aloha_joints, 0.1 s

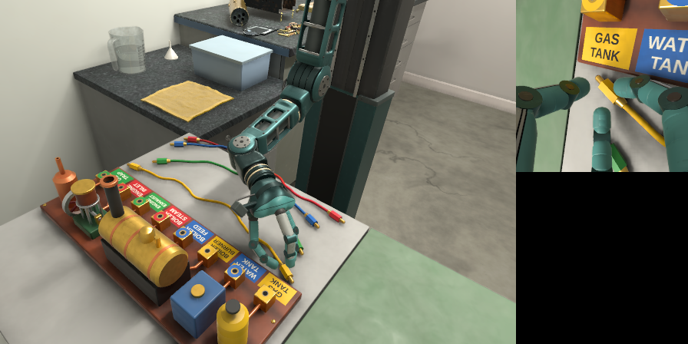R joints -5 0 76 90 -63 78, 438 224 38, 25 65 -72, -26 -67 -70, 28, tips 0 -22 153, 19 11 153, -19 11 153. Torso joints 833. Base. Camera 806 468 581, -59 -53 -61, -69 72 5
[-0.094, 0.006, 1.329, 1.573, -1.098, 1.363, 0.19, 0.000, -0.022, 0.153, 0.019, 0.011, 0.153, -0.019, 0.011, 0.153, 0.833, 0.000, 0.000, 0.000]

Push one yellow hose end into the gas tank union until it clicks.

[-0.127, -0.002, 1.310, 1.606, -1.033, 1.330, 0.19, 0.000, -0.022, 0.152, 0.020, 0.011, 0.153, -0.020, 0.011, 0.153, 0.833, 0.000, 0.000, 0.001]
